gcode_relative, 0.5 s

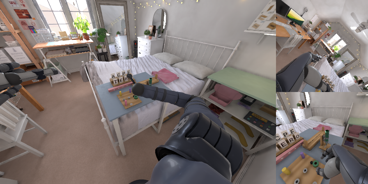R 505 -458 127, 58 -2 -81, -4 -100 0, 18, tips 15 24 124, 15 70 126, 7 44 74, -10 41 66, -21 39 59. L 421 -32 490, 48 -87 -11, -88 -48 3, 96, tips 15 12 123, 21 -106 124, 4 -106 125, -13 -107 122, -28 -104 102. Camera 109 -62 585, 54 -56 -64, -72 -69 0

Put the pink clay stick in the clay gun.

T1 G91 G1 X19.2 Y75.8 Z-42.9 A-0.5 B0.5 C6.5 S17.9
